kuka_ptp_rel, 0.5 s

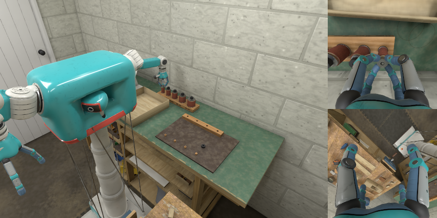R joints 85 105 -59 128 115 -101 -43, 297 -380 455, 1 -9 -100, 2 100 -9, 126, tips 0 -73 123, 72 0 123, 0 72 123, -72 0 123. L joints -55 32 64 78 63 -86 -29, -171 739 101, 1 1 -100, -72 -70 -1, 19, tips 0 16 122, 15 0 123, 0 -16 123, -17 0 122. Torso joints 626. Base. Camera 825 -361 901, -55 61 -58, 75 66 -1

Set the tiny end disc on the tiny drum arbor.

R: PTP_REL {A1 0.04, A2 -0.07, A3 0.03, A4 0.02, A5 0.02, A6 -0.04, A7 0.11}
L: PTP_REL {A1 0.71, A2 0.03, A3 -0.60, A4 -1.26, A5 -0.44, A6 0.88, A7 -0.58}
L: GRIP(4.3)
